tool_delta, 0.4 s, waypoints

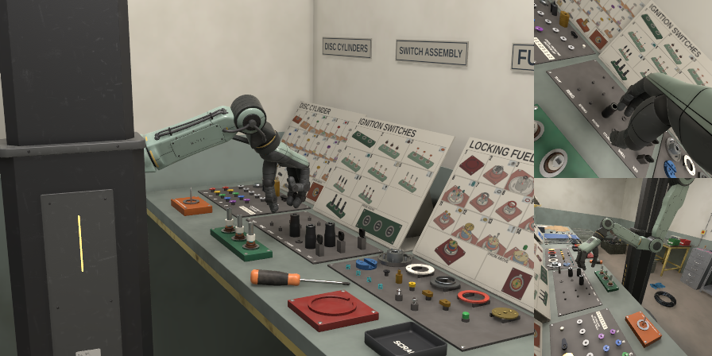R 39 423 1620, 2 100 2, 74 -2 67, 43, tips 19 24 149, 31 86 150, 8 85 150, -13 49 80. Base. Camera 1347, 0 22 98, 100 1 0

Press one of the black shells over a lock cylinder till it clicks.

R446530502502500485493t500505499i500496499m500497500r500499499 B500500500
